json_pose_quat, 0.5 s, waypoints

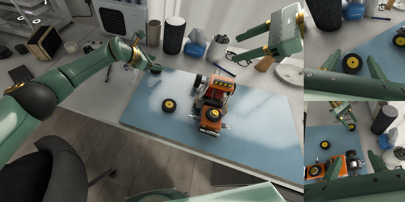R 509 -322 229, 50 48 -72, 84 -48 26, 68. L 687 -112 54, 23 -79 -57, -96 -27 0, 68. Base. Head -9 56. Camera 211 -11 459, 55 -9 -83, -16 -99 0
{"right": {"position": [0.509, -0.322, 0.229], "rotation": [0.073, -0.779, -0.504, -0.367], "gripper": 0.068}, "left": {"position": [0.687, -0.112, 0.054], "rotation": [0.278, 0.707, -0.534, 0.370], "gripper": 0.068}, "base": [0.000, 0.000, 0.000], "head": [-0.163, 0.977]}

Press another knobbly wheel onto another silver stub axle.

{"right": {"position": [0.538, -0.261, 0.170], "rotation": [0.074, -0.777, -0.505, -0.369]}, "base": [0.000, 0.000, -0.001]}
